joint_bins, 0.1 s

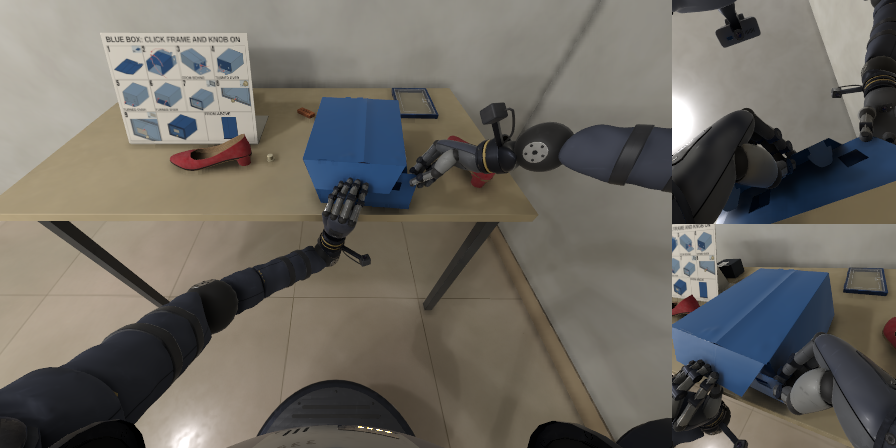R joints 122 59 -133 109 111 -18 45, 557 -170 104, -5 67 -74, 100 7 -1, 0, tips 14 39 124, 20 50 125, 2 50 125, -11 43 119, -27 49 110. L joints 44 4 -76 50 -140 -99 146, 539 -53 93, 61 -37 70, 74 -6 -67, 0, tips 16 -40 124, 23 -51 125, 4 -52 125, -12 -51 122, -27 -50 110. Torso joints 511. Base. Head 0 50. Camera 127 0 458, 64 0 -76, 0 -100 0

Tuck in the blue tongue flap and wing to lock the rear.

121 136 139 126 131 119 119 0 126 114 134 129 135 131 126 134 130 128 128 128 128 128 128 128 127 128 126 128 127 128 0 128 128 128 128 128 128 128 128 128 128 128 128 128 128 128 129 128 128 128 128 128
